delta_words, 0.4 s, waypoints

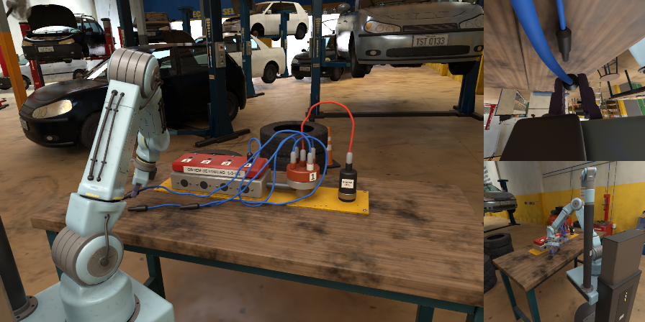R -377 449 1024, -45 90 -2, 20 8 -98, 19. Base. Camera 529, -2 33 94, 100 5 0

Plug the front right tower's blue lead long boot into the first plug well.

R right 46 up 70 away 71 tipaway 10 ccw 8 tipright 24 close 19 B500500500
